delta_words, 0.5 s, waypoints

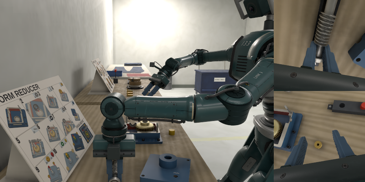R 55 253 1180, -64 71 -29, -42 -1 91, 53. L -59 366 593, 0 100 0, 100 0 3, 14. Base. Camera 392, 0 20 98, 100 -1 0

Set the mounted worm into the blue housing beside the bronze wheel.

R right 1 up 1 L right 8 up 48 away 59 tipaway 0 close 14 B500500500
